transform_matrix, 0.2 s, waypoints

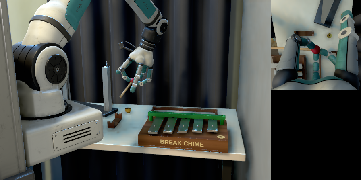R 578 242 150, -26 30 -92, 88 -32 -36, 20, tips 0 -18 132, 96 -31 142, 11 15 132, -10 15 132, -93 -30 144. Base. Camera -286 -704 448, 66 71 -25, 73 -69 -2
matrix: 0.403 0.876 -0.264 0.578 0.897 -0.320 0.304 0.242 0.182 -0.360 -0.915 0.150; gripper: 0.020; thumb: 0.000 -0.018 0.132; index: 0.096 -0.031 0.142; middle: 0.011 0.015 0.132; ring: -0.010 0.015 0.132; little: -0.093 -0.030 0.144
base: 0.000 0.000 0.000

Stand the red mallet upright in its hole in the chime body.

matrix: 0.462 0.847 0.263 0.636 0.857 -0.503 0.113 0.148 0.228 0.174 -0.958 0.191; gripper: 0.005; thumb: 0.000 -0.010 0.126; middle: 0.006 0.009 0.127; ring: -0.006 0.008 0.127; little: -0.092 -0.030 0.144
base: -0.001 0.000 0.000
